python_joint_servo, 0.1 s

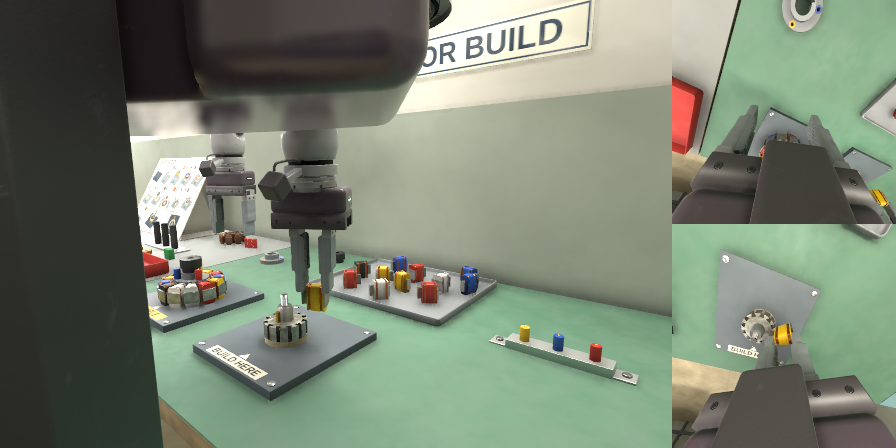R joints -22 31 53 115 0 -19 29, 237 -119 98, 0 0 -100, -12 -99 0, 23. L joints -10 65 20 54 0 41 -9, 562 106 110, 0 0 -100, -32 -95 0, 71. Torso joints 847. Base. Camera -258 -197 259, 98 10 -17, 9 -100 -2
right.servo_j([-0.380, 0.539, 0.921, 2.011, 0.002, -0.332, 0.503])
right.gripper.move(0.023)
left.servo_j([-0.166, 1.133, 0.348, 0.948, -0.005, 0.716, -0.155])
left.gripper.move(0.071)
torso.move(0.847)
base.move(0.000, 0.000, 0.000)

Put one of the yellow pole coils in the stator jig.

right.servo_j([-0.387, 0.552, 0.928, 2.000, 0.003, -0.340, 0.509])
right.gripper.move(0.014)
